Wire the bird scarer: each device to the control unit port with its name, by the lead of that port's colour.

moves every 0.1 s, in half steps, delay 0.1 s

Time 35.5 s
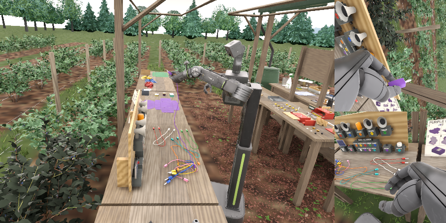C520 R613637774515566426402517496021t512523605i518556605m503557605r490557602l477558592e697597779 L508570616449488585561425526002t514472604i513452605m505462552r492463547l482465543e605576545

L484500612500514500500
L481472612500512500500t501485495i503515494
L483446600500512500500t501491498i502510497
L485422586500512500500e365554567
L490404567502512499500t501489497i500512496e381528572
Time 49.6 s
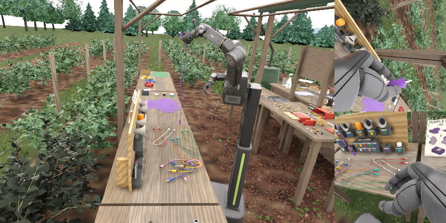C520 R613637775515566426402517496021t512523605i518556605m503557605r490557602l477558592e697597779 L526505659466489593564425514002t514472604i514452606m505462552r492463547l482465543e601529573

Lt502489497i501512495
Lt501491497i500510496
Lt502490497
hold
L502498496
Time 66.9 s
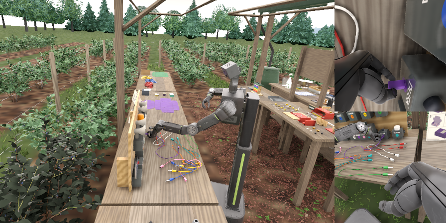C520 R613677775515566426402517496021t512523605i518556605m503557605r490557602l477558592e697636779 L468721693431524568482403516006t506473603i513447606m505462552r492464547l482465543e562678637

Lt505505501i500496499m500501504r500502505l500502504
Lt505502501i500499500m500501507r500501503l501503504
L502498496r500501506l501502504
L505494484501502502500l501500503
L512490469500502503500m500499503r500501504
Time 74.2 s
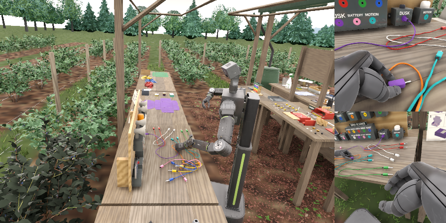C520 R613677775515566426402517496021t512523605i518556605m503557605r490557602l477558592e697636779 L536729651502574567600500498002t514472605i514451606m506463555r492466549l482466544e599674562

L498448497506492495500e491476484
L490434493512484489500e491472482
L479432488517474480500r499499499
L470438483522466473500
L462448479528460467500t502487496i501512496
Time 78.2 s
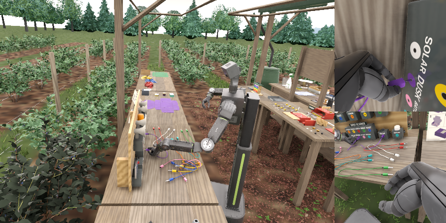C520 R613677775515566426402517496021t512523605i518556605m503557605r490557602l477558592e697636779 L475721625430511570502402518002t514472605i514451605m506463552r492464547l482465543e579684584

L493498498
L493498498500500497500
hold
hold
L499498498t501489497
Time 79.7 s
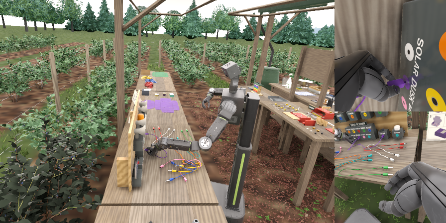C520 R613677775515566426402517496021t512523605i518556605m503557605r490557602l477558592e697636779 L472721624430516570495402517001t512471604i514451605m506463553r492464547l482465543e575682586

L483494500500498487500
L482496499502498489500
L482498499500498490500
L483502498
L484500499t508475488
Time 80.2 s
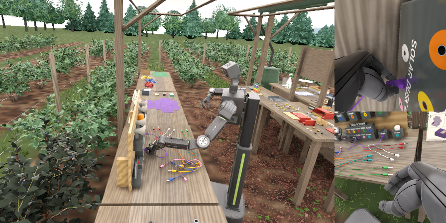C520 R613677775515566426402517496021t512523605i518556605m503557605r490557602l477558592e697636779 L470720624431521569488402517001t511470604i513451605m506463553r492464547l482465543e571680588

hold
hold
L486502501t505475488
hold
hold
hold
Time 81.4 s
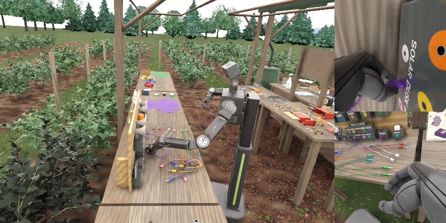C520 R613677775515566426402517496021t512523605i518556605m503557605r490557602l477558592e697636779 L470720624431521569487402517002t510471604i513450606m506463553r492464547l482465543e572680587

Lt499501499i500498499e500498493
Lt499501499i500498499
Lt500504500i499494500m500500501r500501501l500500501
Lt501506500i499495500m500501504r500500503l501502502
Lt502505501m500501503r500501503l500502504
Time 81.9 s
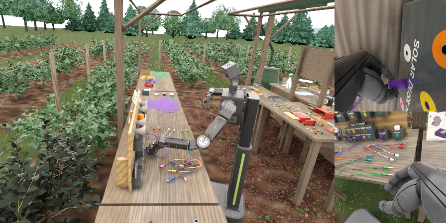C520 R613677775515566426402517496021t512523605i518556605m503557605r490557602l477558592e697636779 L471721624431521569487402517008t509474604i513446605m506463554r492464547l482465543e572680586

Lt503502501m500501506r500501506l500501503
L502498496l500500502
L509492478r500500503l500500501
L523486460498504501500m500499503r500500502l500500501
L554478462495518504500m500500502l500500501
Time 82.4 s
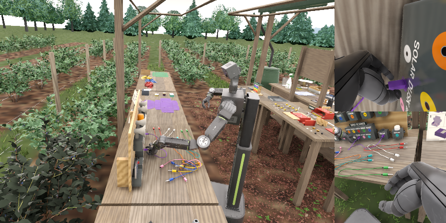C520 R613677775515566426402517496021t512523605i518556605m503557605r490557602l477558592e697636779 L472720622431521569487402517011t512478605i513443605m506464560r492465554l482467547e574680584

L586472478492534509500l500500501
L611466514488550514500m499500501r500501501l501500501
L622464549483562518500l501500501
L616462578482568523500l500500501
L602464599482572529500l500500502
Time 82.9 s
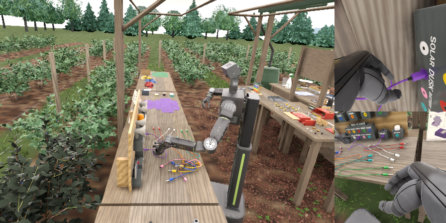C520 R613677774515566426402517496021t512523605i518556605m503557605r490557602l477558592e697636779 L492714625453523585503404528011t512477605i513443605m505464562r492466555l482467549e585678571

L581472612482572533500
L560478620484570539500
L543486628487568542500
L528492634486566545500
L517496640486564548500
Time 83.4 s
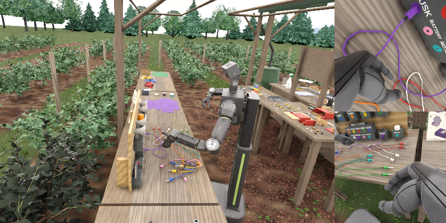C520 R613677775515566426402517496021t512523605i518556605m503557605r490557602l477558592e697636779 L504710646486526596537412529011t512477605i513443605m505464562r492466555l482467550e584680574

L511500644486562551500
L506502648487560552500e448520581
L505506649485558554500
L503508650486556555500
L504512652485556556500
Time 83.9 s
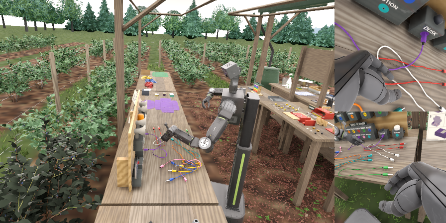C520 R613677775515566426402517496021t512523605i518556605m503557605r490557602l477558592e697636779 L507711678517537591576436511011t512477605i513443605m505464562r492466555l482467550e574684591

L506516651485554556500
L509520651483552558500
L511522652483552558500
L516524651482550559500
L517524640482548556500
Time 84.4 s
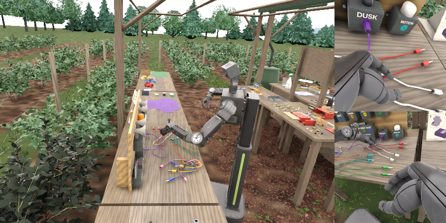C520 R613677775515566426402517496021t512523605i518556605m503557605r490557602l477558592e697636779 L508716705530554578593466487011t512477605i513443605m505464562r492466555l482467550e566684612

L519522626484542552500
L519518606486536545500
L518516587489530538500
L514512562492522529500
L510506543494514519500
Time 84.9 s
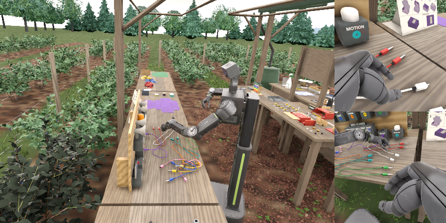C520 R613677775515566426402517496021t512523605i518556605m503557605r490557602l477558592e697636779 L511720727529571564593494464011t512477605i513443605m505464562r492466555l482467550e563681630

L507502522497508512500
hold
hold
hold
hold
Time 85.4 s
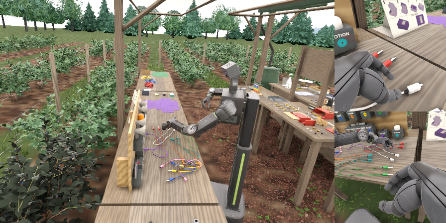C520 R613677775515566426402517496021t512523605i518556605m503557605r490557602l477558592e697636779 L512721732527575561591500459011t512477605i513443605m505464562r492466555l482467550e563680633

L507498512502496499500e500496513
L516502528502494499500
L524514545500490500500
L528528551500488500500
L524536542500490500500
L516538528
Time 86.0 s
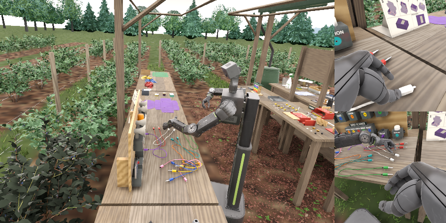C520 R613677775515566426402517496021t512523605i518556605m503557605r490557602l477558592e697636779 L515724739524574562593500464011t512477605i513443605m505464562r492466555l482467550e566681640

L510532513
L506524505e502494516
L503514500e496494508
hold
hold
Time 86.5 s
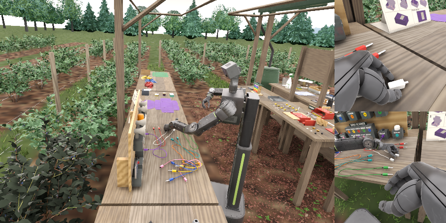C520 R613677775515566426402517496021t512523605i518556605m503557605r490557602l477558592e697636779 L517729741523574563594500465011t513477605i513443605m505464562r492466555l482467550e567681643

Lt499497500i500502500
Lt499495500i500504500
hold
Lt499494500i500505500
Lt499494500i500505500
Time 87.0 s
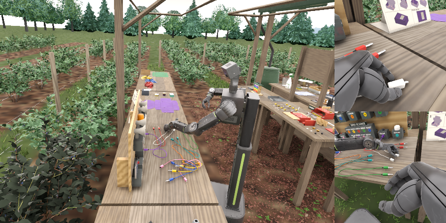C520 R613677775515566426402517496021t512523605i518556605m503557605r490557602l477558592e697636779 L517729742523574563594500465007t514474605i513445605m505464562r492466555l482467550e567681643

Lt499494500i501505500
Lt499493499i501506500
Lt499494498i501505498
Lt500487495i502513495m500500498r500500498l500500498
Lt501480491i503520491m501500497
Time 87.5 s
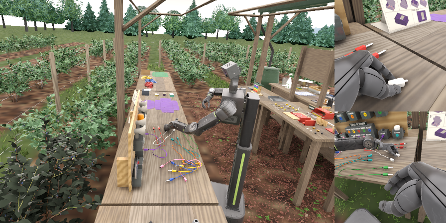C520 R613677775515566426402517496021t512523605i518556605m503557605r490557602l477558592e697636779 L517729742523574563594500465002t514470605i514448606m505464562r492466555l482467550e567681643

Lt501478490i503521491r500500497l501500498
Lm500500497l501499498
Lm500500497r500500498
Lr500500498l500500498
Lm500500497r500500498l500500498
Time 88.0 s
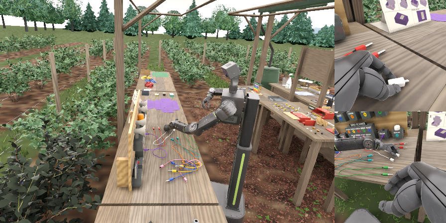C520 R613677775515566426402517496021t512523605i518556605m503557605r490557602l477558592e697636779 L517729742523574563594500465000t515469604i516449606m505463557r492466552l483466547e567681643

hold
Lm500500498r500500498l500500498
Lm500500498r500500498
L500498497
L502486499
L502470499m500499499r500499499l500499499
L499444496500500497500t500486495i499515494
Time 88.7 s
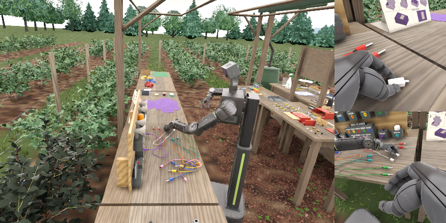C520 R613677775515566426402517496021t512523605i518556605m503557605r490557602l477558592e697636779 L517729742523574563594500466000t513468604i516449606m505463554r492467549l482466544e567681643

L494422492501498494500t501491497i498510496m500499499l500499499
L485396486504494492500r500499499l500499499
L477378480504492489500i501510497
L470360470506488488500t502488496i502512496e463472468
L466350465506486488500t502486495i502514495r499499499e459464468
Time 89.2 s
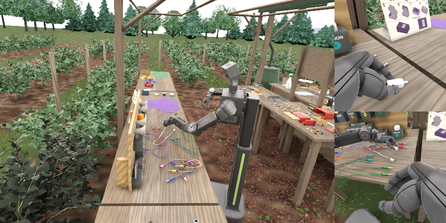C520 R613677775515565426402517496021t512523605i518556605m503557605r490557602l477558592e697636779 L514711740525572564595496468001t512469604i513448605m505462553r492465547l482465543e563678637

L464344459506484488500t502484494i503517494
L468344457506482488500t502482493i503519493
L470344453508480487500t503480492i504520492
L471342452508480487500t503479491i504521491e460448480
L472342449507478490500e451432472
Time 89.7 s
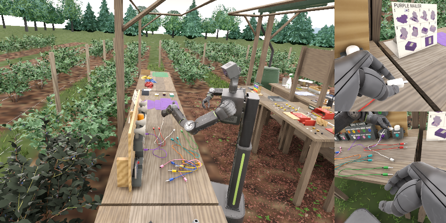C520 R613677775515565426402517496021t512523605i518556605m503557605r490557602l477558592e697636779 L507681732522568570597489480001t512469604i513449605m505462553r491464547l482465543e555671632

L473342448507478490500e452426476
L476342445508476491500e452418473
L479342446508474491500e451400464
L482344443508474491500e450380450
L484342442510472493500e454360442
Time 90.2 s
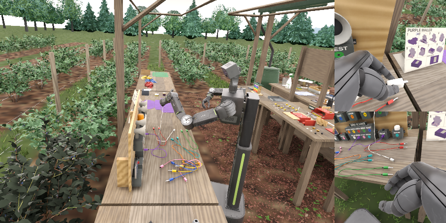C520 R613677775515565426402517496021t512523605i518556605m503557605r490557602l477558592e697636779 L502650722515563577598483495001t512469604i513449605m505462553r491464547l482465543e545653625

L486342441511472492500e465348436
L487342440512470493500e478340437
L487344440512470493500e492340443
L489344438514470495500e508342444
L489344438515468494500e519350456
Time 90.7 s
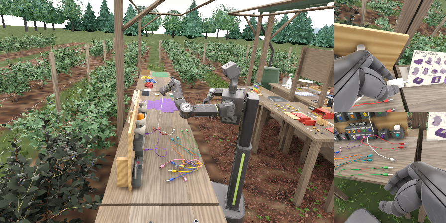C520 R613677775515565426402517496021t512523605i518556605m503557605r490557602l477558592e697636779 L498620712502556583597478513000t512469604i513449605m505462553r491464547l482465543e541623613

L489344438516468495500e528360464
L488342444518466497500e536368478
L488340447519466498500e543374488
L487340452520464497500e547384502
L489340458522464499500e551390514
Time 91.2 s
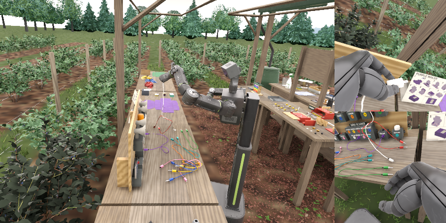C520 R613677775515566426402517496021t512523605i518556605m503557605r490557602l477558592e697636779 L495589701484546587591472531000t512469604i513449605m505462553r491464547l482465543e548597608

L490340463526464501500e552396526
L490340467527462502500e556404535
L492338469529462506500e556414548
L494340469530460507500
L498352471530462507500
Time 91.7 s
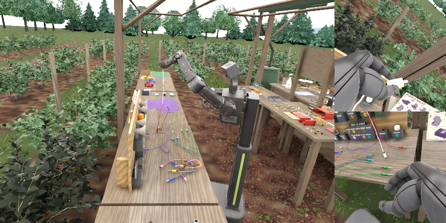C520 R613677775515566426402517496021t512523605i518556605m503557605r490557602l477558592e697636779 L491557695462531587581466548000t512469604i513449605m505462553r491464547l482465543e558578615

L502370476529466508500
L504398479525472506500
L504424482519480506500
L503454488512486506500
hold
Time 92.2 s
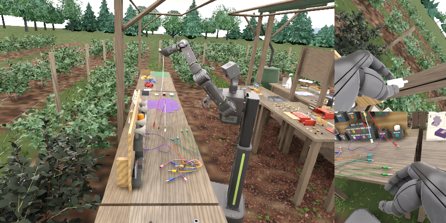C520 R613677775515566426402517496021t512523605i518556605m503557605r490557602l477558592e697636779 L491533691444514581572460557000t512469604i513449605m505462553r491464547l482465543e565571626

hold
hold
L502500496500500500500
hold
hold
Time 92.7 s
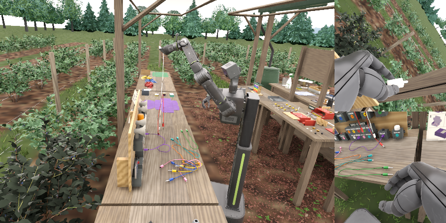C520 R613677775515566426402517496021t512523605i518556605m503557605r490557602l477558592e697636779 L491532691442513581571460558000t512469604i513449605m505462553r491464547l482465543e565571626

hold
hold
Lt505480492
hold
hold
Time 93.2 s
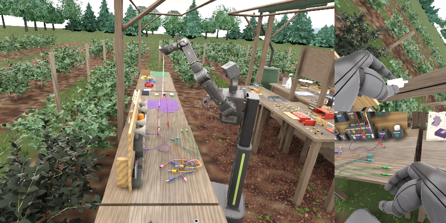C520 R613677775515566426402517496021t512523605i518556605m503557605r490557602l477558592e697636779 L491533691442513581571460558001t512469604i513449605m505462553r491464547l482465543e565571626

hold
hold
hold
hold
Lt502480492
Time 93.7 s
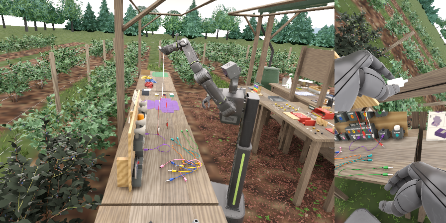C520 R613677775515566426402517496021t512523605i518556605m503557605r490557602l477558592e697636779 L491533691442513581571460558001t513469604i513449605m505462553r491464547l482465543e565571626

hold
hold
hold
hold
hold
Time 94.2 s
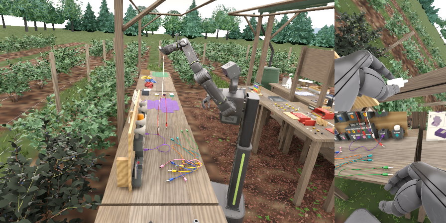C520 R613677775515566426402517496021t512523605i518556605m503557605r490557602l477558592e697636779 L491533691442513581571460558001t512469604i513449605m505462553r491464547l482465543e565571626

hold
hold
hold
hold
hold
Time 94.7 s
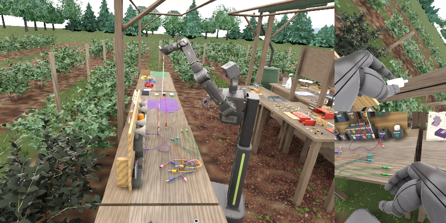C520 R613677775515566426402517496021t512523605i518556605m503557605r490557602l477558592e697636779 L491533691442513581571460558001t512469604i513449605m505462553r491464547l482465543e565571626

hold
hold
hold
hold
hold
